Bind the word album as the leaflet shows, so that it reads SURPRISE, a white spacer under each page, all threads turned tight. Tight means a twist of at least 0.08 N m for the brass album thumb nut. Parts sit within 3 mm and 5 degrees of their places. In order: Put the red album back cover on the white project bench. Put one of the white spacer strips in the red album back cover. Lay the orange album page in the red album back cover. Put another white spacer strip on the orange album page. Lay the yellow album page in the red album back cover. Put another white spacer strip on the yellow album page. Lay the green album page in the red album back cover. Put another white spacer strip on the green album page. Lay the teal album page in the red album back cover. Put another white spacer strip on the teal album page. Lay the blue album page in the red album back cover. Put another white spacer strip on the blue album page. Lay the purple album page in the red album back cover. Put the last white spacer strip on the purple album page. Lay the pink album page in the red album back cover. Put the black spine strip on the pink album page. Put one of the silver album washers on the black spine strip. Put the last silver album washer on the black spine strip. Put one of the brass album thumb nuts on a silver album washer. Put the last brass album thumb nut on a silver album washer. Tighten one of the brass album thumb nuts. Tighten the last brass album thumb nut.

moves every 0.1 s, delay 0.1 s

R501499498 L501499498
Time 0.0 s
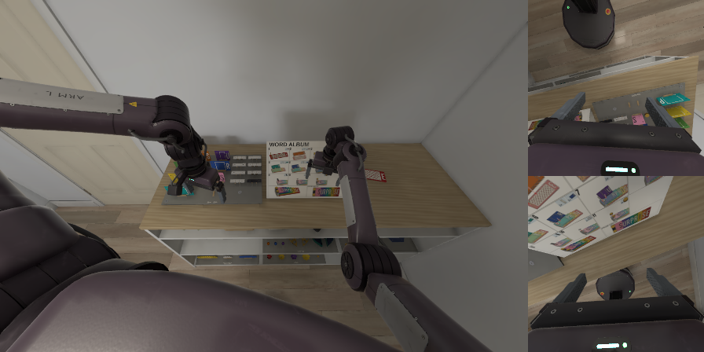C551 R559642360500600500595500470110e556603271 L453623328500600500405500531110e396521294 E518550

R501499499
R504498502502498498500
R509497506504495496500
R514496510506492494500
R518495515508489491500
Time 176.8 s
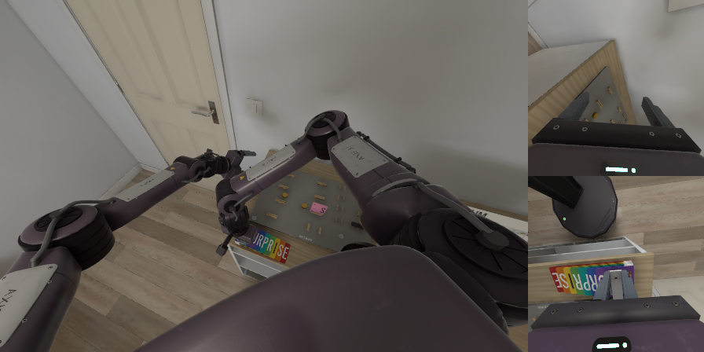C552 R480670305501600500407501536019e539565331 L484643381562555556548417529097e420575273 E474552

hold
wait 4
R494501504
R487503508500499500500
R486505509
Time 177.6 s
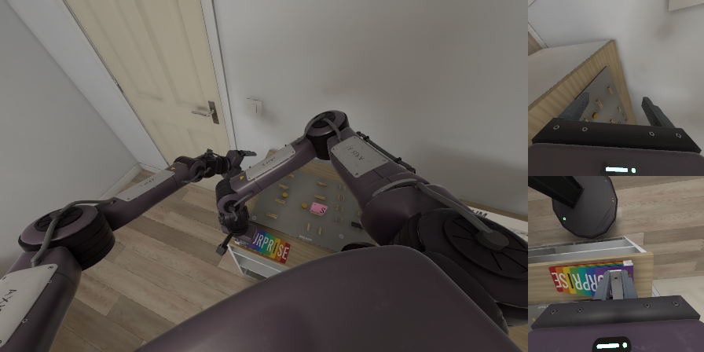C552 R479671306501600500407501536019e538566331 L484643381562555556548417529097e419575273 E474552

R488506507
R493504504
hold
hold
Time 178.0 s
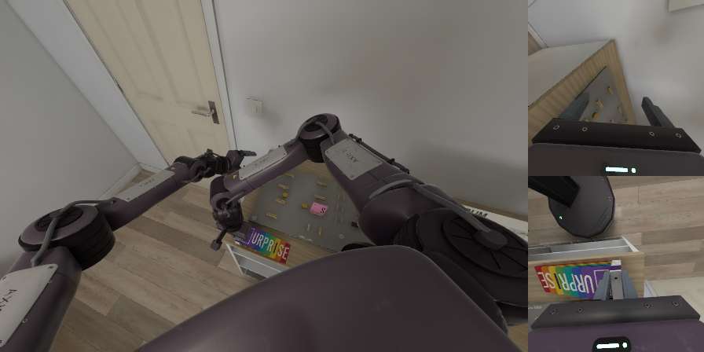C552 R475673309501600500406501535019e535567330 L484643380562555556548417529097e420575273 E474552

hold
R500501499500500499500
R500504499
R500505499
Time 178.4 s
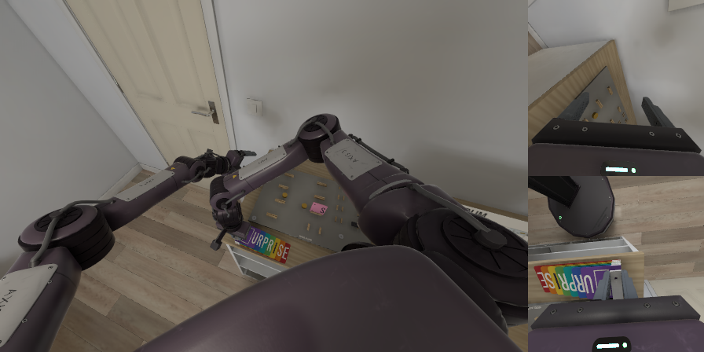C552 R474673309501600500406501535019e534567330 L484643381561555556548417529097e419575273 E474552

R500505499
R500507499
R500509499
R500506499
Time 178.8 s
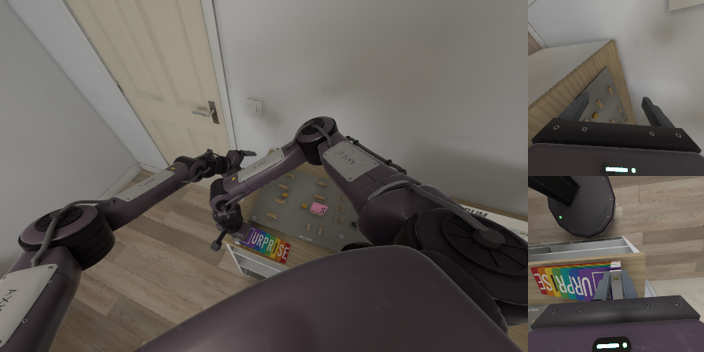C552 R474676309502600499406502535019e533569329 L484643380562555556548417529097e420575273 E474552

hold
hold
R501499498500500500513
hold
hold
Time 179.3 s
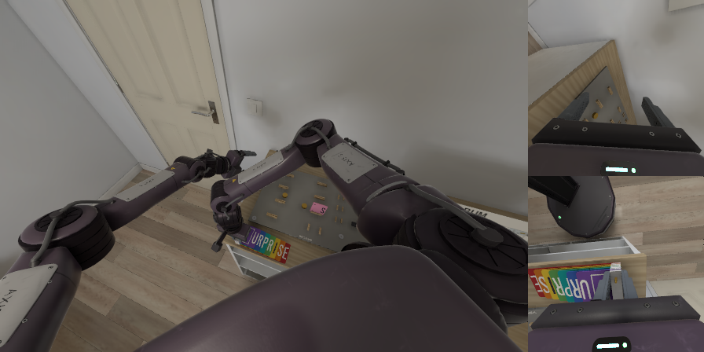C552 R474678309502600499406502535019e533570329 L484643381562555556548417529097e420575273 E474552

hold
hold
hold
R500497499
R500486499e498491502
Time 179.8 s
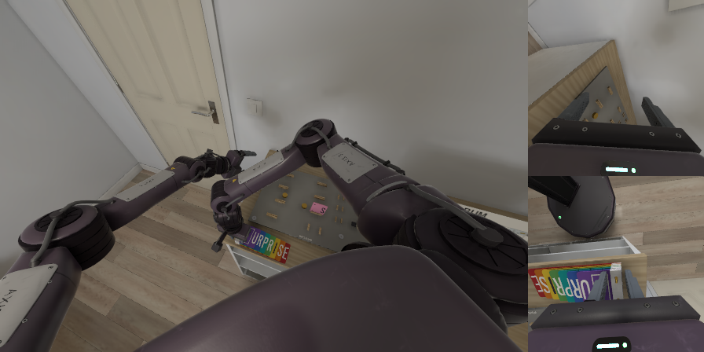C552 R474678309502600499406502535032e533570329 L484643381562555556548417529097e420575273 E474552

R503474500500502500500e504483505
R520472506500510500500
R539476512500519500500
R553483517500525500500
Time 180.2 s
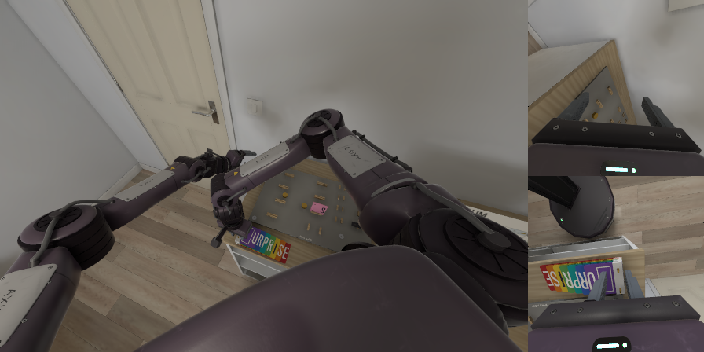C552 R478669311502600499409502541032e539564331 L484643381562555556548417529097e420575273 E474552

R559489519500528500500
R560491520500529500500e563489493
R559491519500529499500
R558492518500529499500
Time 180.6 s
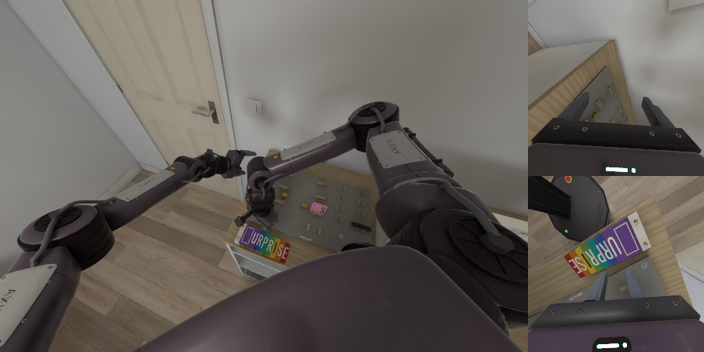C552 R502663319500600499433501574032e565559331 L484643380561555556548417529097e419575273 E474552

R558491518501529500500
R559491518501529500500
R559492519500529499500
R559492519500529499500
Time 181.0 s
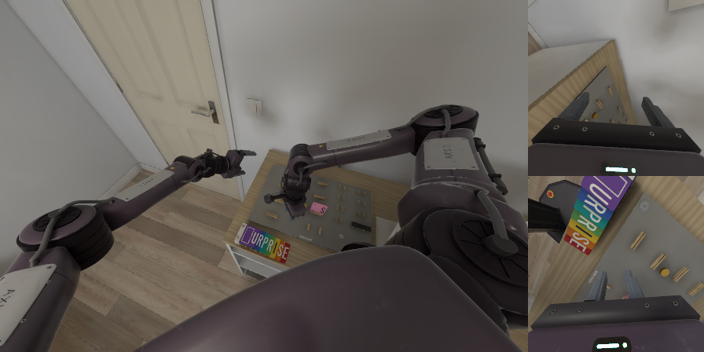C552 R528659328500600500472500596032e593556319 L484643380562555556548417529097e419575273 E474552

R558491519501529500500
R557492518501529500500
R553495517500526500500
R535505511500517500500
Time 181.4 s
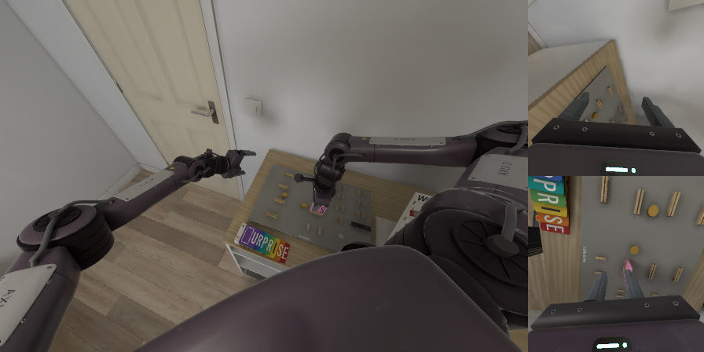C552 R554656337500600500517500599032e610553302 L483643381562555556548417529097e418575273 E474552

R516514505500508499500
R505512501500503499500
R501505500
hold
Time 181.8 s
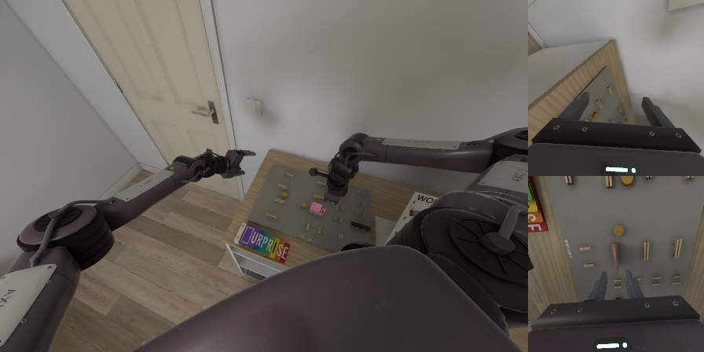C552 R564660341500600499533501594032e612553299 L483643381561555556548417529097e418575273 E474552

hold
hold
hold
hold
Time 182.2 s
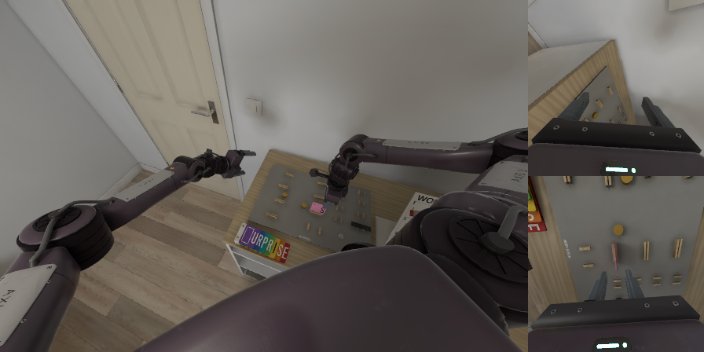C552 R564660341500600500533500594032e612553299 L483643381561555556548417529097e418575273 E474552

hold
R498499499
hold
R499499498
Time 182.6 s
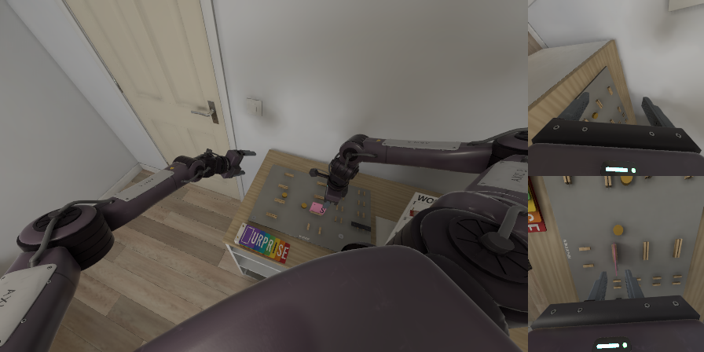C552 R564661341500600500533500594032e612553299 L483643381562555556548417529097e419575273 E474552

hold
hold
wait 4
R500507499
R500514499500501500500
